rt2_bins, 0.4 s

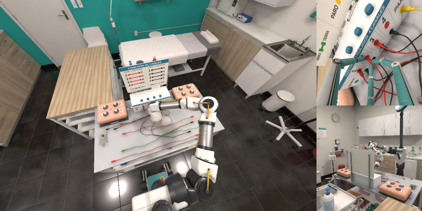R 714 -97 87, 74 3 -67, -67 -2 -74, 21, tips 0 -22 199, 9 12 200, -7 11 200. Base. Camera 142 -26 975, 53 -15 -84, -27 -96 0

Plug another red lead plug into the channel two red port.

0 133 128 129 128 128 128 245 128 128 128 129 127 128 126 127 128 128 128 128
